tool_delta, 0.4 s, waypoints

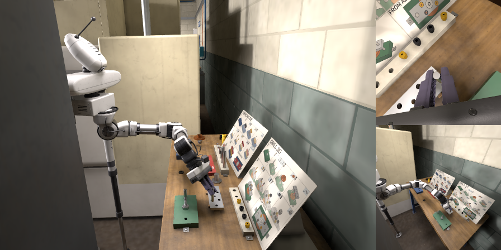R 87 595 898, 54 76 -36, -56 1 -83, 11. Camera 699, -1 32 95, 100 3 0

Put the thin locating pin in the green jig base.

R467592477489500512489
